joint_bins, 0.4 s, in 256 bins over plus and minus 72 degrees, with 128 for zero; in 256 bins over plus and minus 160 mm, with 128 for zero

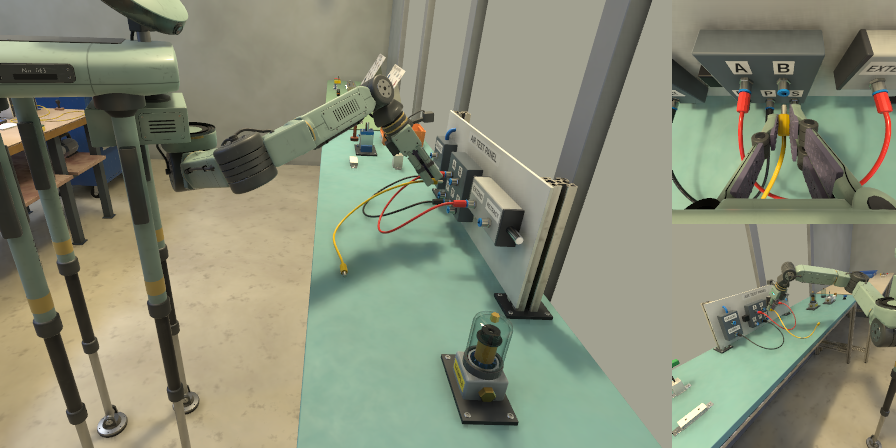R joints 81 107 -71 104 -98 77 49, 780 -255 168, 60 -23 -77, -35 -94 0, 13. Torso joints 575. Base. Camera 189 -1082 503, 34 83 -44, 93 -36 5

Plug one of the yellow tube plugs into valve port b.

124 128 126 123 127 128 127 1 128 128 128 128
